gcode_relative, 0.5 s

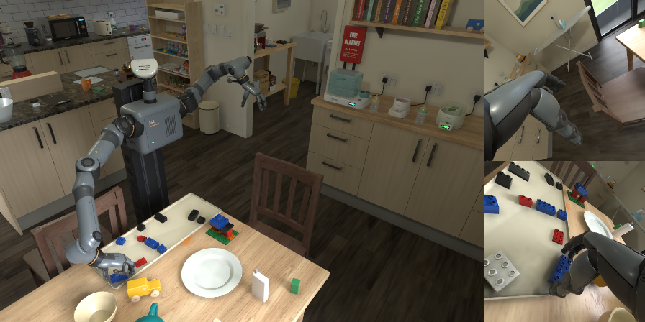R 502 -574 29, 0 0 -100, 43 90 0, 72, tips 17 2 124, 28 91 124, 6 91 125, -13 40 67. L 432 379 432, 1 0 -100, -97 -26 -1, 96, tips 17 13 122, 29 -106 123, 6 -107 125, -18 -107 121. Base. Camera 1450 -943 1106, -54 66 -52, 77 64 0

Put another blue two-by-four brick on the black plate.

T1 G91 G1 X-0.7 Y-1.9 Z-0.3 A0.0 B0.0 C0.0 S47.1
T1 M100 (thumb) 0.4 7.8 -0.5
T1 M100 (index) -1.9 -11.8 0.1
T1 M100 (middle) 0.0 -8.7 -0.4
